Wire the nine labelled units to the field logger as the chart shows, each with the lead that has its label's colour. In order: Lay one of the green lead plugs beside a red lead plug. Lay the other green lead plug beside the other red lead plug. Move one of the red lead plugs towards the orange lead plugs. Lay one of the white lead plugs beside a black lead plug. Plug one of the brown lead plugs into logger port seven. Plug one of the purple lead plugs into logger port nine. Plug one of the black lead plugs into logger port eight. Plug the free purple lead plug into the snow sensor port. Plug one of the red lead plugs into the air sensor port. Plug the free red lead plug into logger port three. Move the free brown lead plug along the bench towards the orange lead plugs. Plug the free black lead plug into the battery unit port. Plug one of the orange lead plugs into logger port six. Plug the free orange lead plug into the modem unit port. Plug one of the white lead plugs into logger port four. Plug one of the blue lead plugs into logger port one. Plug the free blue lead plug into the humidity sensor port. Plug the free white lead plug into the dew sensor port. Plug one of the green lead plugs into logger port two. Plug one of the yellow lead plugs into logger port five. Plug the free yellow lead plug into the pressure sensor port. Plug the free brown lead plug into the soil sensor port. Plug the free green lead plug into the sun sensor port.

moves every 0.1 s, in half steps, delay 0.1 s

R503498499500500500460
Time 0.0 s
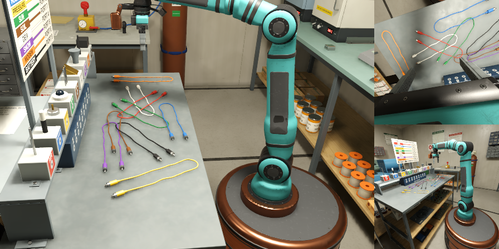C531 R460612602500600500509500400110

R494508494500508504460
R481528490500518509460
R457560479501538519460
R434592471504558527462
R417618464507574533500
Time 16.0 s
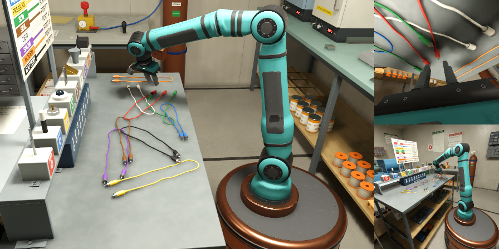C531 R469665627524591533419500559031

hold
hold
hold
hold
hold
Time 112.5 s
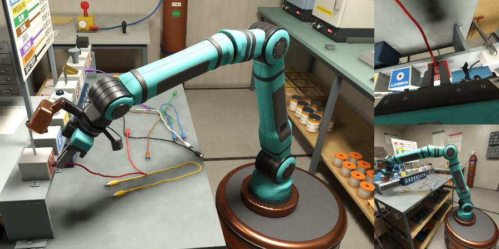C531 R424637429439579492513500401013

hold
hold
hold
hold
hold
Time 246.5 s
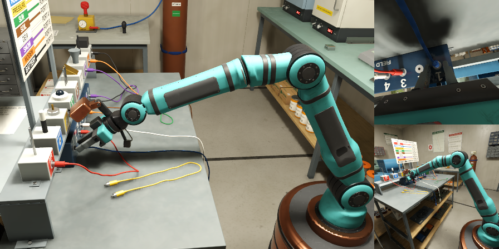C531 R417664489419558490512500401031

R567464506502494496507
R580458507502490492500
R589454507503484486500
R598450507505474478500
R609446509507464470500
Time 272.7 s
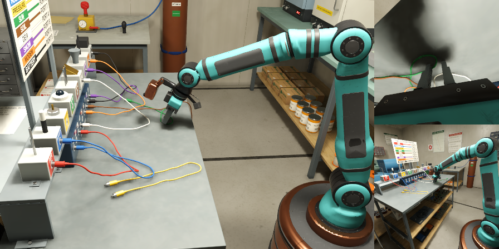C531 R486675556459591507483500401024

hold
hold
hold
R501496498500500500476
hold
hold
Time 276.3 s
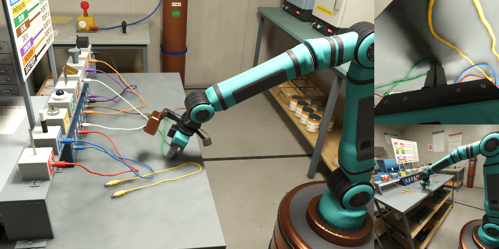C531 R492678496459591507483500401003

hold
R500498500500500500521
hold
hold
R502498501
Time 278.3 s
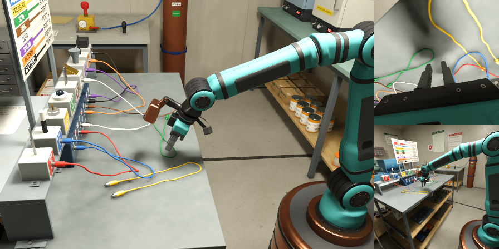C531 R492667496459591507483500401024

hold
hold
hold
hold
hold
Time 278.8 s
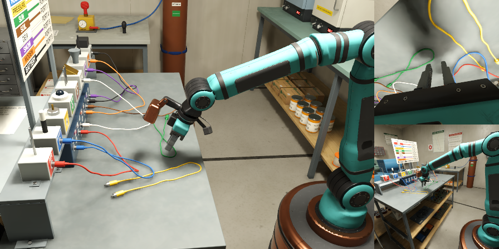C531 R492667496459591507483500401024

hold
R500482516500510504500
R500464534502524508500
R496436566503544515500
R495420593507562520500
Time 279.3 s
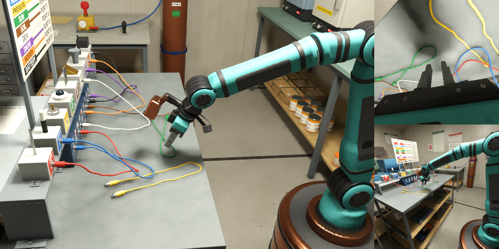C531 R492664500457590511476500403024

R492414616512576525500
R492420630516586525500
R490436633522590523500
R491456636524592522500
R491484636529590518500
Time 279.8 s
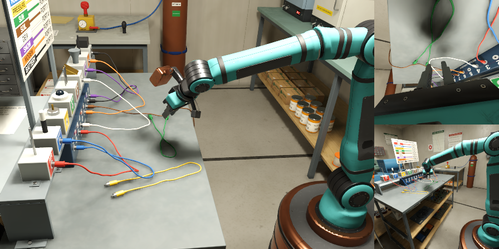C531 R490648524459580544427500432024

R492506637530590516500
R492536637531590510500
R494558633530586507500
R497576616526572503500
R499578595521554500500
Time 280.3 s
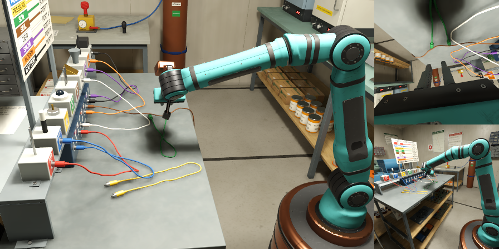C531 R487653553491565575401499489024

R503568563514534499500
R504552539507518499500
R504528518
R503512506
hold
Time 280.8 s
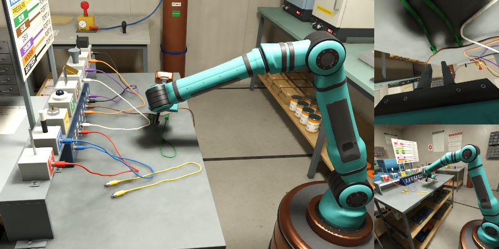C531 R487665564507559580400499509024

hold
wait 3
R502508501500502500500
R502522501
R503540504
R503548506498502499500
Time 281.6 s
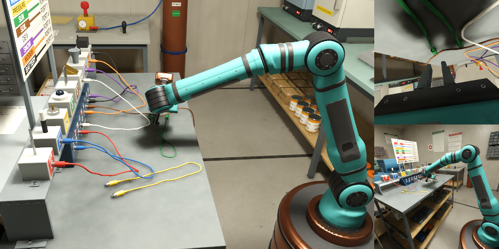C531 R487667564508559580401499510024

R505546512
R504536518
R504522518
R503510515
R502504508
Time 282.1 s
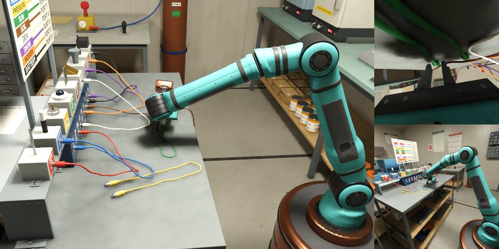C531 R488676567509560580401500511024

R503500504
hold
R503496499500500500476
hold
hold
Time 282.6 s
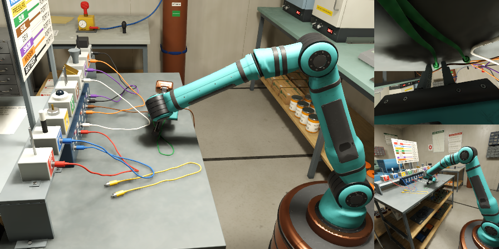C531 R488677568509560580401500511024

hold
hold
hold
hold
hold
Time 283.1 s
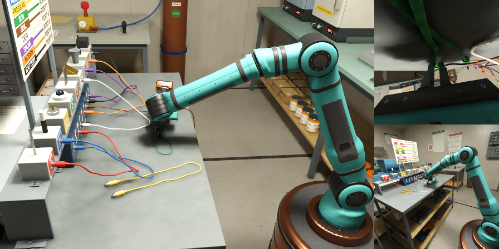C531 R488677568509560580401500511013

hold
hold
hold
R500478491
R498458478500496500500
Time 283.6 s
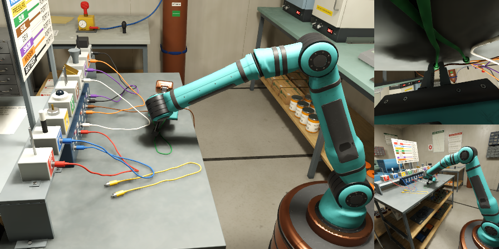C531 R488677568509560580401500511013

R493444442502484501500
R485440401502470501500
R475438369502448501500
R470432357500432500500
R465422363498416499500
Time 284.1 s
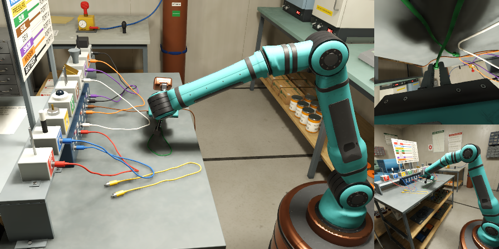C531 R486668557500559581400500500013

R459410374498410499500
R452396390497404501500
R445390400497404501500
R429400412497402501500
R412424419497404501500
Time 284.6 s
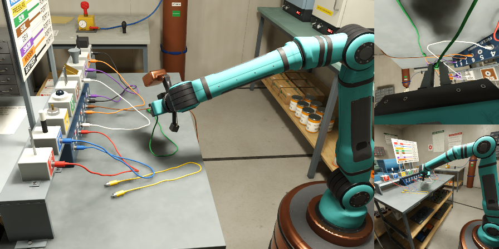C531 R478651530455560566418501443013

R393470429499410502500
R380512436499418502500
R380548445499430502500
R384564454497440501500
R391572462497450501500
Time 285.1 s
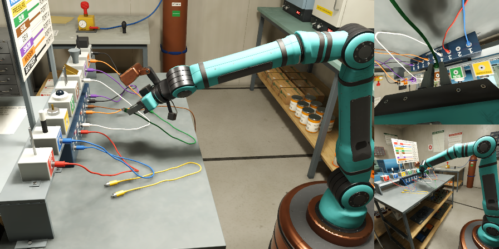C531 R455644512424561522474502403013

R395574466499458502500
R401570469499464502500
R407564475499472502500
R417552481499478502500
R429540484499486502500
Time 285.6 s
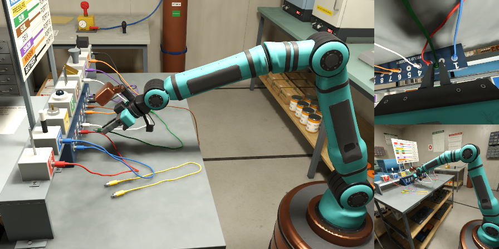C531 R433659504421562497504501400013

R445526489499490502500
R461514493
R477504497
R489502499
hold
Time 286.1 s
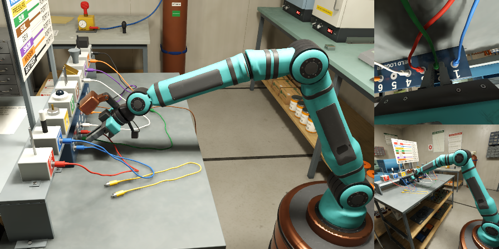C531 R421665502421561491512500401013

hold
hold
hold
hold
hold
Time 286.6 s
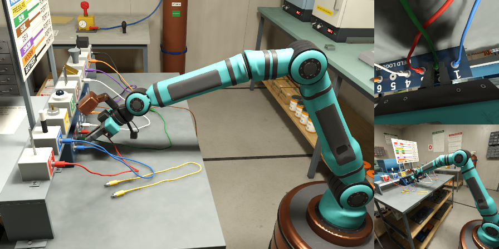C531 R421665502421561491512500401013

hold
hold
hold
hold
hold
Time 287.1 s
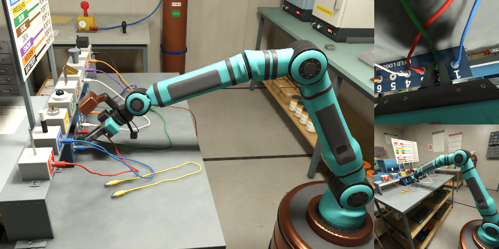C531 R421665502421561491512500401013

hold
hold
hold
hold
hold
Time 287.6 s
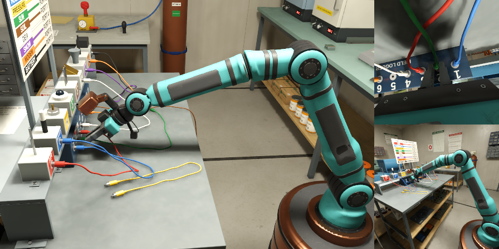C531 R421665502421561491512500401013

R504496500
R508496502
R511496501
hold
R507498499
